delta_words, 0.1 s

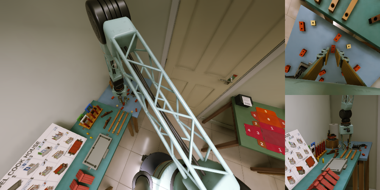R -203 917 544, 0 100 0, -100 0 -2, 27. Camera 944, 0 82 57, 100 0 0

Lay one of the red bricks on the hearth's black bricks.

R right 0 close 18
